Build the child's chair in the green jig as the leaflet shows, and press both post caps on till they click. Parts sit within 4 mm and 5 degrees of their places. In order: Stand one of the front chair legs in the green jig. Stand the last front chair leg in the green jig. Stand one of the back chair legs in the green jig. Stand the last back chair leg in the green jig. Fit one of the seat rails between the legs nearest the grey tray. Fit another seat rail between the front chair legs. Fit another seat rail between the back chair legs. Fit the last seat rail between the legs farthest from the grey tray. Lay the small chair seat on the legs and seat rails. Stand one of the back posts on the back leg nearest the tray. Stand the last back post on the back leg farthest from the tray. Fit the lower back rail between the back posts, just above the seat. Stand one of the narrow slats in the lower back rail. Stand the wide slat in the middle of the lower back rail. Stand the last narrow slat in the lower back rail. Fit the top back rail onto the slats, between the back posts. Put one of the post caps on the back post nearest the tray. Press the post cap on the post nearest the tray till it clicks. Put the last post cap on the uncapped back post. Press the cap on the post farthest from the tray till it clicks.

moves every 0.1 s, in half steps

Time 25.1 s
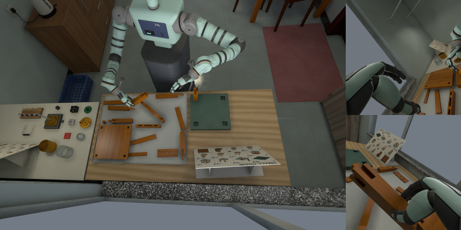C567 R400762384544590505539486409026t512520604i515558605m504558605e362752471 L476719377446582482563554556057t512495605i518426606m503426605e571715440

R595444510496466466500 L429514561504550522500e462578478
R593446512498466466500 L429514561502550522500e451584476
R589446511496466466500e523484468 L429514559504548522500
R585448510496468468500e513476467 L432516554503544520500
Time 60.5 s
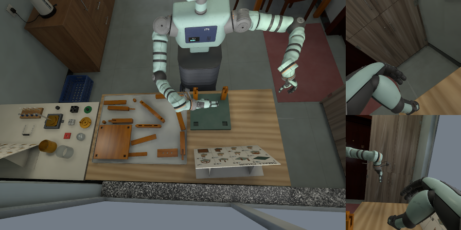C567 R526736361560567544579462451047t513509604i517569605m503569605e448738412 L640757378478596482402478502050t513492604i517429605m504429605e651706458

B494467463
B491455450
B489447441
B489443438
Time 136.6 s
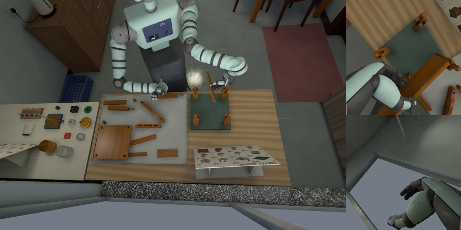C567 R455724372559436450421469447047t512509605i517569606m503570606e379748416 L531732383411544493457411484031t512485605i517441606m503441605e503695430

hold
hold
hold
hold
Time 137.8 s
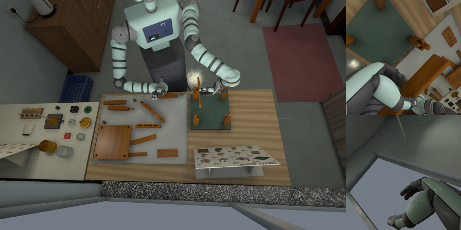C567 R455724372559436450421469447047t512509605i517569606m503570606e379748416 L511736376400508502492400497031t512485605i517441606m503441605e505692430

L471564494493506517500e524546501
L487556500496502507500e521542502
L494540503
L498526504500498500500
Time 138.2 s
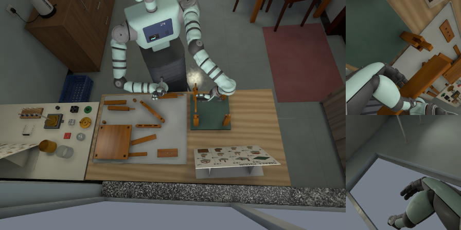C567 R455724372559436450421469447047t512509605i517569606m503570606e379748416 L507748375400500506500400500031t511485605i517442606m503441605e509700430

L498512504t502486498i500508498
hold
hold
hold
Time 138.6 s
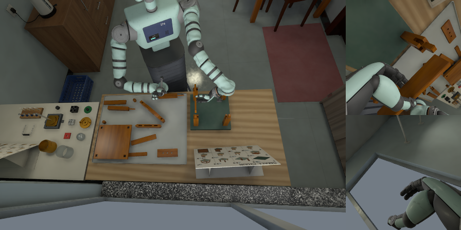C567 R455724372559436450421469447047t512509605i517569606m503570606e379748416 L507750374400500505500400500031t511485605i518442606m503441605e509701430

hold
hold
L504498505
hold
hold
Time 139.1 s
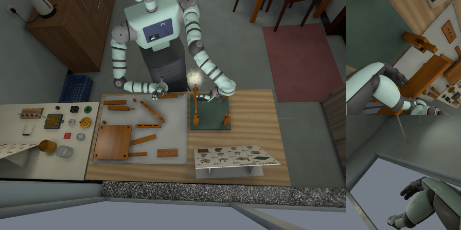C567 R455724372559436450421469447047t512509605i517569606m503570606e379748416 L507750375400500505500400500031t512485605i518442606m503441605e510702430

hold
L499510502
L497526501502500501500
L499532502
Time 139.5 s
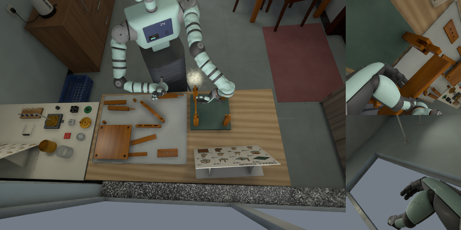C567 R455724372559436450421469447047t512509605i517569606m503570606e379748416 L507754374400500505500400499031t512485605i518442606m503441605e511704431

L501532503
L500524504
L500516504
L498506504
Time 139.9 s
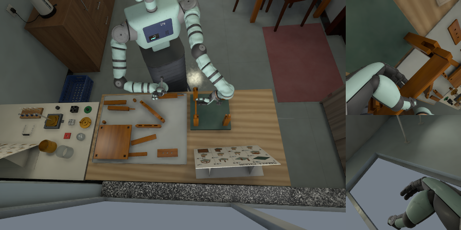C567 R455724372559436450421469447047t512509605i517569606m503570606e379748416 L507760374400500505500400499031t512485605i518442606m503441605e514709432

hold
Lt502486498
hold
hold
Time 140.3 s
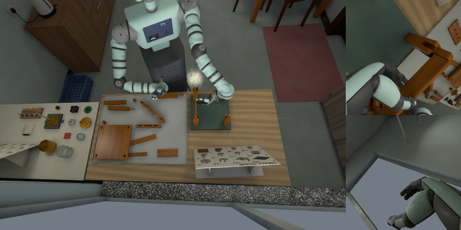C567 R455724372559436450421469447047t512509605i517569606m503570606e379748416 L507760374400500505500400499031t512485605i518441606m503441605e513709432

L501498503
hold
L502500505
L500504504
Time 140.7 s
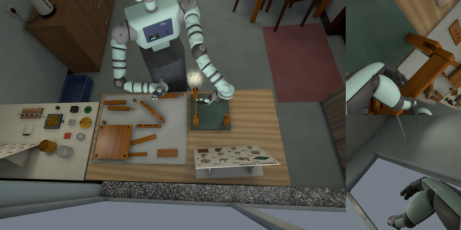C567 R455724372559436450421469447047t512509605i517569606m503570606e379748416 L507761374400500505500400499031t512485605i518441606m503441605e514710432

L498508504
L500506504
L501506503
L501506503
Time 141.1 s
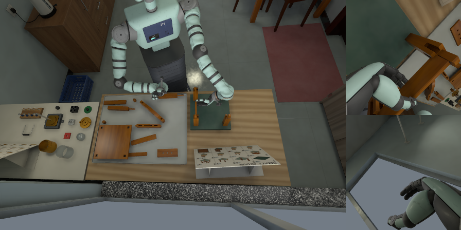C567 R455724372559436450421469447047t512509605i517569606m503570606e379748416 L507763374400500505500400499031t512485605i518441606m503441605e515712432

L500502504
hold
hold
L498506504498500499500
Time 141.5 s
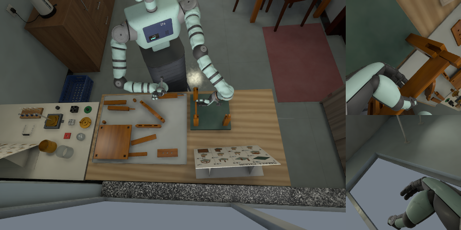C567 R455724372559436450421469447047t512509605i517569606m503570606e379748416 L507764374400500505500400499031t512485605i518441606m503441605e516712433

L498514504
L500516504497500501500
L499516506
L500514504
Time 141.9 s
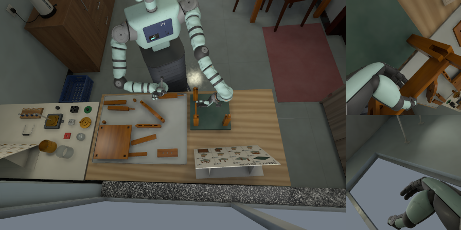C567 R455724372559436450421469447047t512509605i517569606m503570606e379748416 L507768374400500505500400500031t512485605i518441606m503441605e518716434

L500512504498498499500
L500510504
L500508504
L500502504
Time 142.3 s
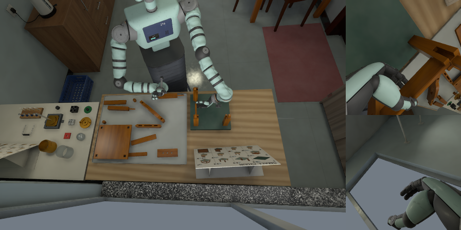C567 R455724372559436450421469447047t512509605i517569606m503570606e379748416 L507771374400500504500400501031t512486605i518442605m503442605e519718435

hold
hold
hold
L500496504
hold
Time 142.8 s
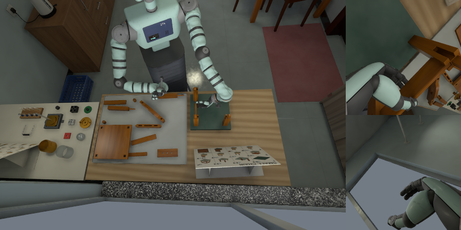C567 R455724372559436450421469447047t512509605i517569606m503570606e379748416 L507771374400500504500400501031t512486605i518442605m503442605e519718435

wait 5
Lt501486497i500506498m500503499
Lt500493499i500503499m500502500
Lt500501500i499500500m500499500
Li500499500
Lt500502500i500498500m500498500
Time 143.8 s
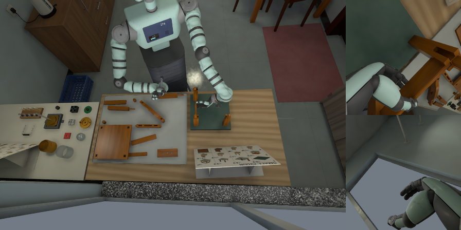C567 R455724372559436450421469447047t512509605i517569606m503570606e379748416 L507771374400500504500400501034t512487605i517441605m503441605e519718435

Lt500502500i500498500m500498500
Lt500503500i500497500m500496500
Lt500506499i500490500m500491500
Li500489500m500490500
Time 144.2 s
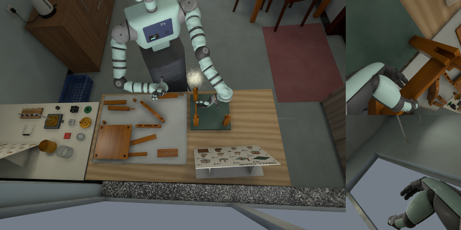C567 R455724372559436450421469447047t512509605i517569606m503570606e379748416 L507771374400500504500400501039t512490605i517439605m503438605e519718435

Lt500503499
hold
Lt500499500i500499500
hold
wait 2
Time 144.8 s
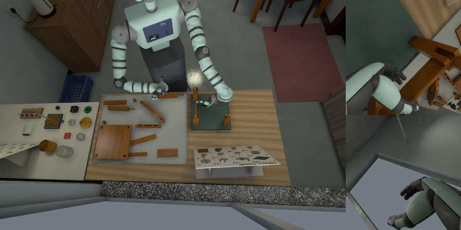C567 R455724372559436450421469447047t512509605i517569606m503570606e379748416 L507771374400500504500400501051t512493604i518429605m503429605e519718435

L510496503
L526498502499500502500
L529498506e579524530
L518496509e544512519
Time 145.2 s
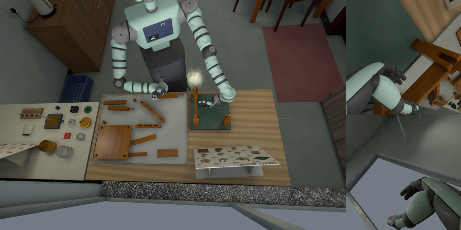C567 R455724372559436450421469447047t512509605i517569606m503570606e379748416 L511771374400500505500400501051t512493604i518429605m503429605e530721438

hold
hold
L495496506
hold
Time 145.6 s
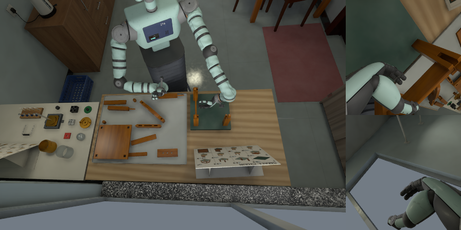C567 R455724372559436450421469447047t512509605i517569606m503570606e379748416 L512771374400499504501400501051t512493604i518429605m503429605e531722439

L499492506e491496495
L500476504e457478478
L497458505e440462468
L494438508
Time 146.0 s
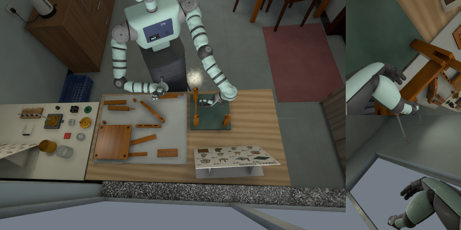C567 R455724372559436450421469447047t512509605i517569606m503570606e379748416 L512765374400499504501400501051t512493604i518429605m503429605e523717435

L494422511
L495414513
L494414515
L493422517
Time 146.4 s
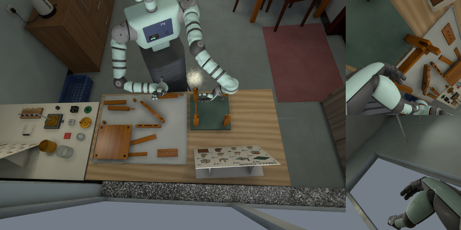C567 R455724372559436450421469447047t512509605i517569606m503570606e379748416 L511748376400500503500400502051t512493604i518429605m503429605e511702430

L496432516
L496450512
L498466508
L500482504500502500500
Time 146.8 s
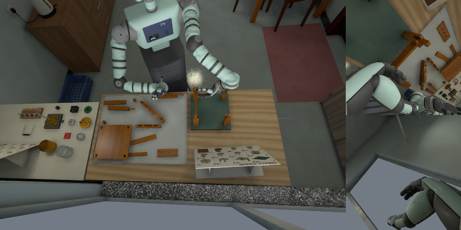C567 R455724372559436450421469447047t512509605i517569606m503570606e379748416 L511739378400500504500400502051t512493604i518429605m503429605e507692430

hold
hold
hold
L507498504500498500500
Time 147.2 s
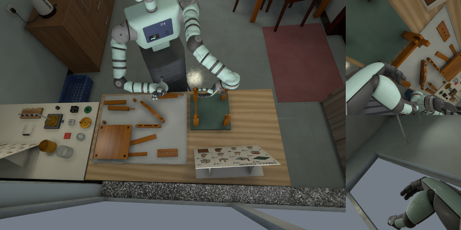C567 R455724372559436450421469447047t512509605i517569606m503570606e379748416 L511739378400500504500400501051t512493604i518429605m503429605e507692430

L522502505500490500500
L545508505498478499500
L569512507496468500500e517522502
L593512512495458497500e522530500
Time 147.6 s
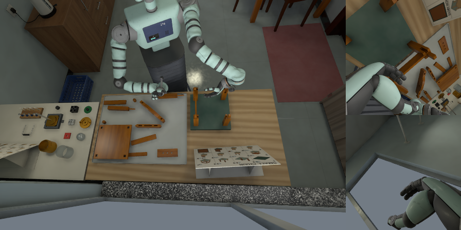C567 R455724372559436450421469447047t512509605i517569606m503570606e379748416 L523741378401500485499400503051t512493604i518429605m503429605e510694430

L619512519492448494500e528530503
L644506530486438488500e534534504
L666492549481432481500e535538507
L686470568475426474500e540542510
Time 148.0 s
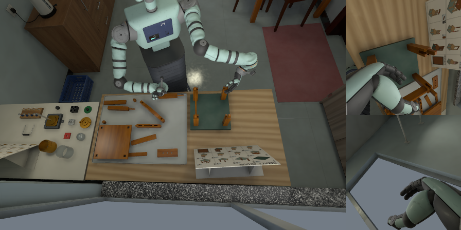C567 R455724372559436450421469447047t512509605i517569606m503570606e379748416 L558742385420506440484402511051t512493604i518429605m503429605e517701431

L698440592469422461500e544548514
L704402627464420443500e552554521
L701352664461420423500e567562531
L668306687466428405500e585566545
